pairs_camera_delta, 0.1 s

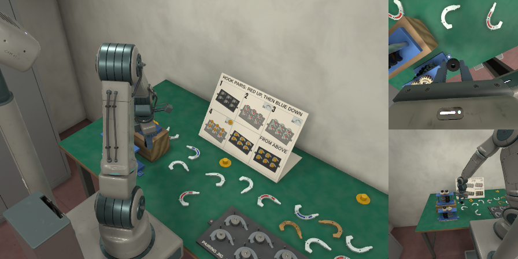R -172 49 1418, 1 75 66, 37 61 -70, 29. Base. Camera 1971, -1 -75 -66

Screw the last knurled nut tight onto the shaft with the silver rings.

position x=-60 y=-27 z=+14 rotation rx=+0.1 ry=-9.0 rz=-7.2 grip=-29 | base forward=+0 left=+0 turn_left=+0.0
